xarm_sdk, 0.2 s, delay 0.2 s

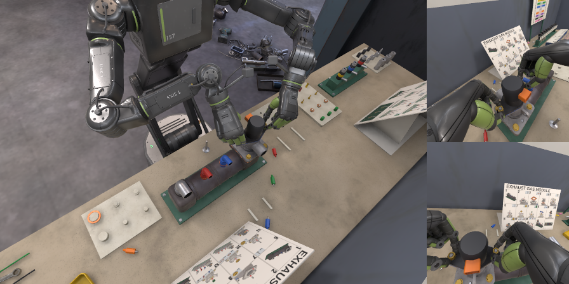R 522 -42 213, 19 40 -90, 90 -43 0, 2, tips 15 34 123, 16 59 125, 6 44 72, -10 40 63, -21 39 57. L 523 58 212, -19 -39 -90, -90 43 0, 2, tips 14 -34 124, 16 -59 125, 6 -44 71, -10 -40 63, -21 -39 57. Base. Camera 769 -378 821, -40 35 -85, 58 81 6
right.set_servo_cartesian([522.1, -42.4, 213.1, -179.7, -25.9, 64.1])
right.set_gripper_position(18)
right.move_thumb(14.7, 34.1, 123.4)
right.move_index(15.7, 58.5, 125.3)
right.move_middle(6.4, 43.7, 71.6)
right.move_ring(-9.9, 40.1, 63.0)
right.move_little(-21.2, 39.0, 57.0)
left.set_servo_cartesian([523.0, 58.1, 212.4, 180.0, -25.7, -115.6])
left.set_gripper_position(21)
left.move_thumb(14.5, -33.9, 124.0)
left.move_index(15.9, -58.5, 125.4)
left.move_middle(6.3, -44.1, 71.3)
left.move_ring(-9.8, -39.9, 63.0)
left.move_little(-21.3, -39.3, 56.8)
base.move(0.0, 0.0, 0.0)

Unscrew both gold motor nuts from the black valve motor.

right.set_servo_cartesian([523.0, -42.2, 213.4, -179.1, -26.0, 101.6])
right.set_gripper_position(0)
right.move_thumb(15.9, 38.8, 122.5)
right.move_index(16.8, 51.0, 123.4)
right.move_middle(6.4, 43.9, 66.8)
right.move_ring(-9.9, 40.1, 59.5)
right.move_little(-20.5, 39.6, 53.9)
left.set_servo_cartesian([520.5, 57.5, 212.4, 179.8, -25.8, -78.1])
left.set_gripper_position(0)
left.move_thumb(15.5, -39.5, 123.0)
left.move_index(16.1, -52.0, 123.6)
left.move_middle(6.3, -44.2, 66.4)
left.move_ring(-9.7, -41.0, 59.2)
left.move_little(-21.0, -40.3, 54.1)
